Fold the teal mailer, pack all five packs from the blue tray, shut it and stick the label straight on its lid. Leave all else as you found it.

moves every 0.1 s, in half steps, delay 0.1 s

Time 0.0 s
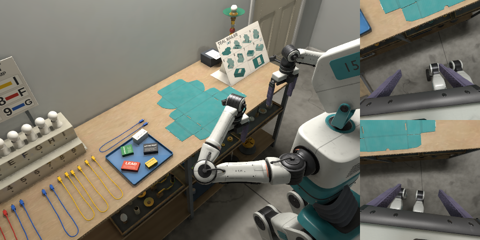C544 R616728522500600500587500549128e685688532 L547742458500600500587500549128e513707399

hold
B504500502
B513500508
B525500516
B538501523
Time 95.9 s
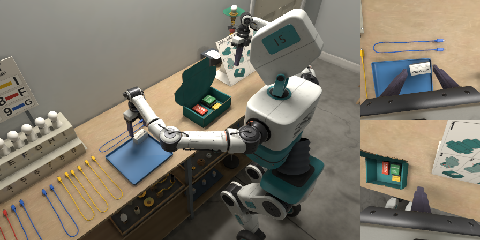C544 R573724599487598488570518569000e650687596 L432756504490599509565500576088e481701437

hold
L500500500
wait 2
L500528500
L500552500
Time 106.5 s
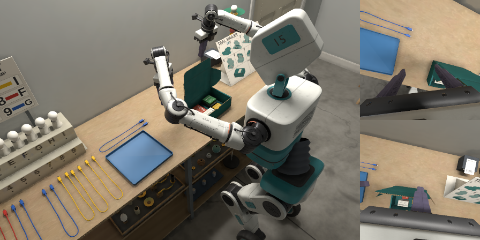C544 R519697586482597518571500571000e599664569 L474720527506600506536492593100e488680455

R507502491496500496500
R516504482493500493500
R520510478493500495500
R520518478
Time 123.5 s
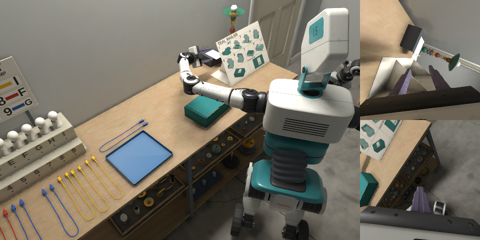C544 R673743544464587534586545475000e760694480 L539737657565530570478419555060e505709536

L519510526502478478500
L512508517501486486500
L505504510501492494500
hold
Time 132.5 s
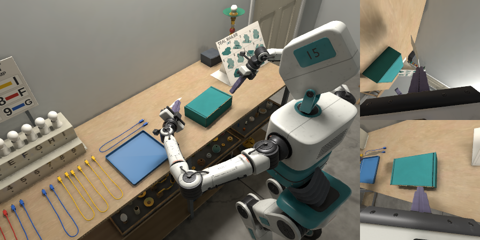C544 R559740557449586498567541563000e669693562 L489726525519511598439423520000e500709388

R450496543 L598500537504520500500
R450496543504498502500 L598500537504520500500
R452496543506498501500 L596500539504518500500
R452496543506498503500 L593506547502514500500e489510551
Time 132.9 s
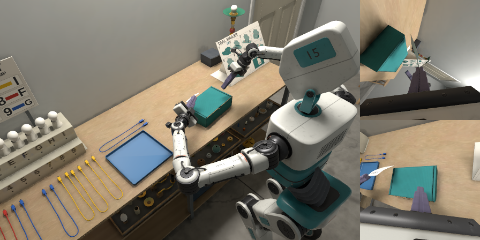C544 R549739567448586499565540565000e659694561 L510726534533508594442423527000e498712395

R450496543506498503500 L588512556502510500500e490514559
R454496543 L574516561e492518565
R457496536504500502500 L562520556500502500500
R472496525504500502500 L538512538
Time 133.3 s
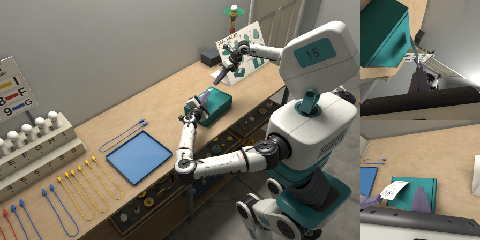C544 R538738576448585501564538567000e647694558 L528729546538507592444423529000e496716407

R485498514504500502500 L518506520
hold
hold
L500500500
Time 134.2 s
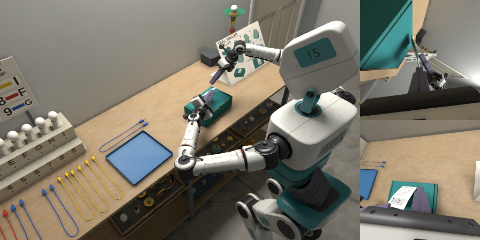C544 R533739577447585503563537568000e641694556 L532733550538507592444422529000e496719414

R464514465 L517536486e511542485
R467518467 L517536484e513542485
R469522467 L515538486
R473526471 L509536491
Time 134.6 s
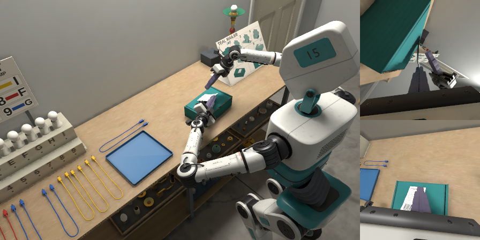C544 R526742569447585503563537568000e635695553 L535741547538506592444422528000e498728411

R477526474 L506534495
R486518485 L504526498
R493508491 L502512498
hold
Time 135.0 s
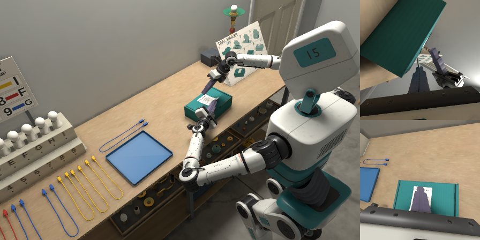C544 R522747565447585503563537568000e632697551 L537747546538506592444422528000e500734410

L500500500
hold
hold
R500516500
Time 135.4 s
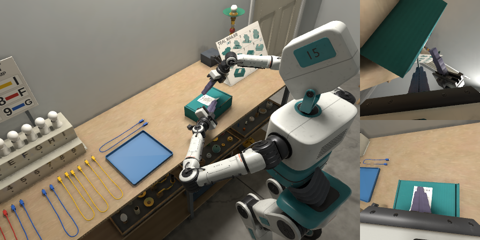C544 R522747564447585503563537568000e631697551 L537747546538506592444422528000e500734410

R500532500
R500538500
R500528502 L500500500500500500510
R500516500 L500500500500500500509
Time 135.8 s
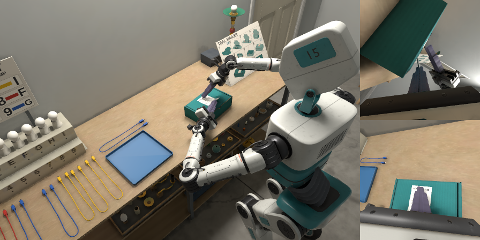C544 R521753564447585503563537568000e632700552 L537747546538506592444422528000e500734410

hold
hold
hold
R500506500
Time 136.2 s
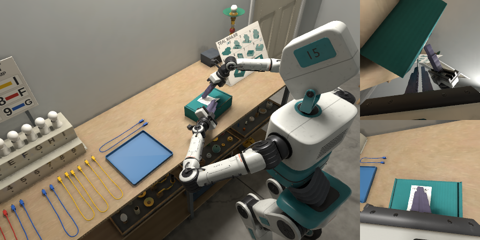C544 R521753564446584503563538568000e632701552 L537747546538506592444422528009e500734410

hold
hold
L511488485
R500504500 L521474468500500500503
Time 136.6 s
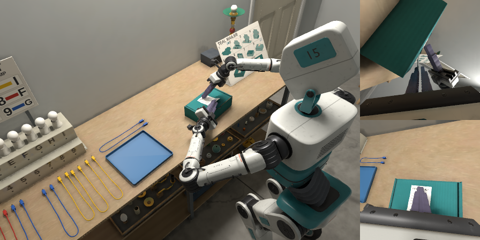C544 R521753564446584503563538568000e632701552 L537747546537506593444422528008e500734410

R500488502 L517470450
R504474498 L504470437500500500521
R529472471 L485472433
R555488448e559476528 L470472439500502500538
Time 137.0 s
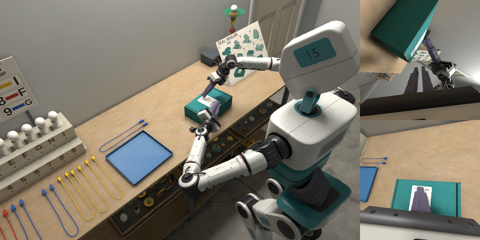C544 R522750563447585503563537568000e632699552 L539740534537506593444422528023e500729400

R541518466 L460474444
R509540491 L457476450
R496532500 L473488469
R498508500 L491496491
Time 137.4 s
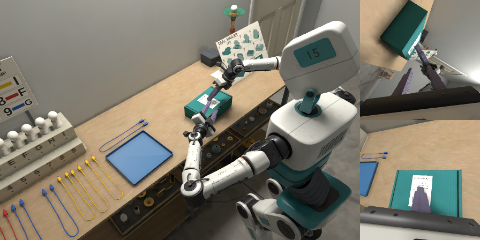C544 R529754558447584503563537568000e640698556 L531735522538507592444422529050e502721386

R500486500
R506470495
R531470471
R553488451
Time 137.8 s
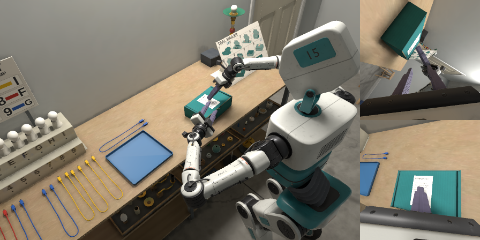C544 R530750557447585503563537568000e640697556 L531735522538506592444422528050e502720385

R539518466
R509540491 L500500500
R496534502
hold
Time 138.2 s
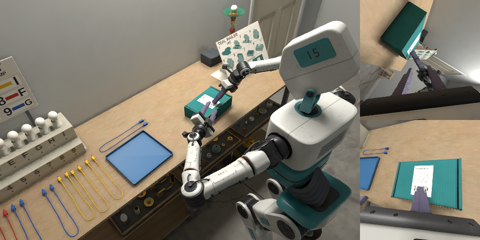C544 R536754551447585503563537568000e647697558 L531735522538506592444422528050e502720385

hold
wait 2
R513468507500500500510
R527434513500500500524
R550426521
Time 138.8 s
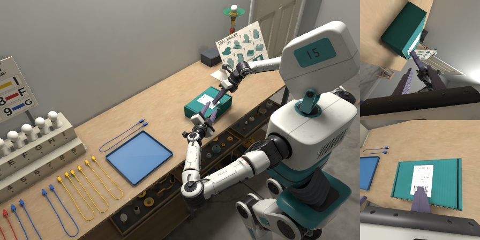C544 R537752551447585503563537568000e647697558 L531735522538506592444422528050e502720385

R571446529500500498540
R582456536500500498540
R584458536500500500540
R584460534500500500540e579486502
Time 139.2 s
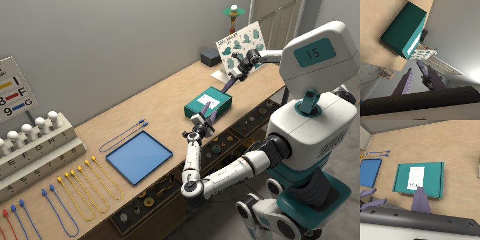C544 R551739558447585503563537568000e661692561 L531735522538506592444422528050e502720385

R578462533500498500540
R548478519498498498540
R517494506498500498520
hold
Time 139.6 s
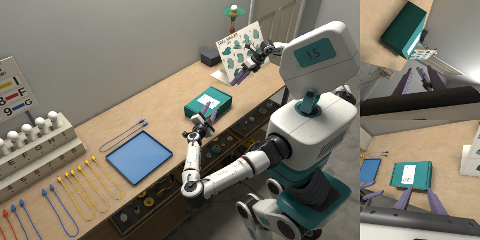C544 R566731564446584503563538568059e676690561 L531735522538506592444422528050e502720385

hold
hold
hold
hold
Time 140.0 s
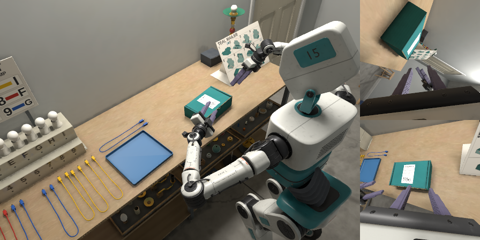C544 R566731564447585502563538568060e675690561 L531735522538506592444422528050e502720385

hold
hold
hold
hold
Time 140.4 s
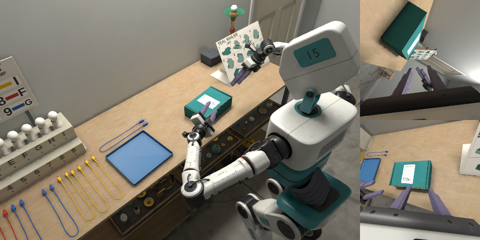C544 R566732564447585502563538568060e675690561 L531735522538506592444422528050e502720385

hold
hold
hold
hold
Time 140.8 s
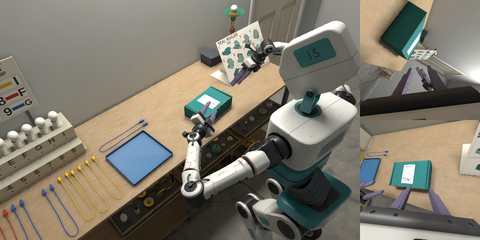C544 R566732564447585502563538568060e675690561 L531735522538506592444422528050e502720385

done
